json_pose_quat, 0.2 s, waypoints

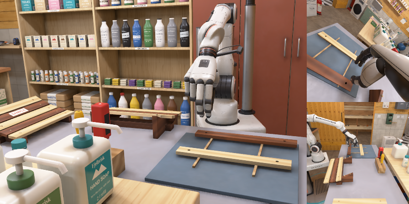R 491 -140 138, 0 -2 -100, 93 -37 1, 51, tips 21 30 177, 34 103 178, 9 103 178, -14 57 94, -30 56 84. Base. Camera 1628 -312 483, -96 -2 -26, -1 100 -4
{"arm": {"position": [0.491, -0.140, 0.138], "rotation": [0.007, 0.829, 0.559, -0.005], "gripper": 0.051, "thumb": [0.021, 0.030, 0.177], "index": [0.034, 0.103, 0.178], "middle": [0.009, 0.103, 0.178], "ring": [-0.014, 0.057, 0.094], "little": [-0.030, 0.056, 0.084]}, "base": [0.000, 0.000, 0.000]}

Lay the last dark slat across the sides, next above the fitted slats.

{"arm": {"position": [0.498, -0.088, 0.122], "rotation": [0.002, 0.829, 0.559, -0.001], "thumb": [0.022, 0.030, 0.177], "ring": [-0.014, 0.057, 0.093]}}
